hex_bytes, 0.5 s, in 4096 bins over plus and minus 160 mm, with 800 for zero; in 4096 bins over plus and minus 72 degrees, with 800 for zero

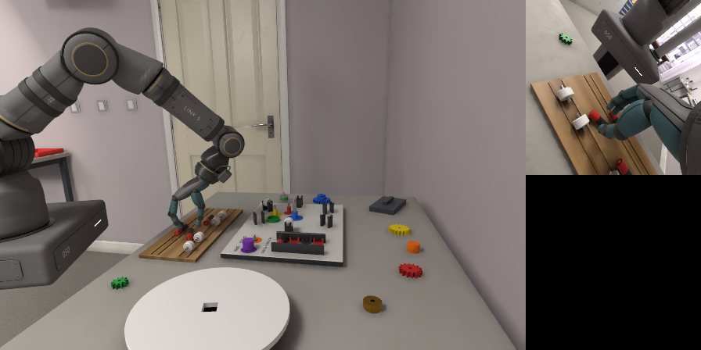R -189 274 731, 0 100 0, -100 0 -8, 28, tips 12 19 104, 20 60 105, 5 60 105. Base. Camera 319, -1 22 98, 100 5 0

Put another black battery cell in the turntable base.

8048018977F980E805BB97FF82C8008007D98008007E2800800800800
